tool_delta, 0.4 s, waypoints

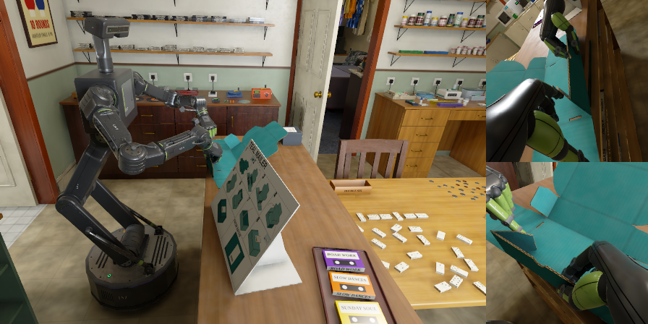R -144 615 1276, -34 85 40, 86 10 50, 0, tips 16 39 124, 20 52 125, 5 51 125, -12 47 121, -28 50 109. L -175 608 1454, 5 100 -9, -51 10 85, 72, tips 15 12 123, 14 -106 124, 6 -43 74, -10 -40 66, -22 -39 60. Base. Camera 1538, 1 44 90, 100 -3 0

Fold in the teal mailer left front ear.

R496499504501500501500t500532483i499479489m500498499r501497498l500500500 L517494502500500500499t501500500i500498499m500500500r500500500l500500500 B500500500
